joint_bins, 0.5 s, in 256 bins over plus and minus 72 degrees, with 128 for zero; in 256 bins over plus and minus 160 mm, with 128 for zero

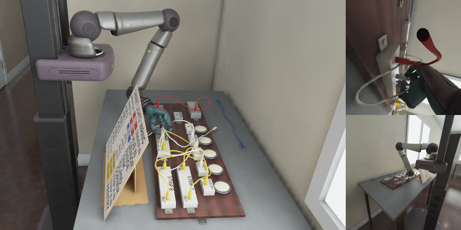R joints -21 88 -3 119 60 -77 -40, 362 -117 856, 2 -86 -51, 100 0 5, 0, tips 17 36 106, 19 56 109, 6 45 63, -10 43 56, -22 42 51. Torso joints 853. Base. Camera 253 -1192 1510, 12 88 -46, 99 -10 6

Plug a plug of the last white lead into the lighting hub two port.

128 129 128 126 129 128 128 0 128 128 128 128 128 128 128 128 128 128 128 128 128 128 128 128 128 128 128
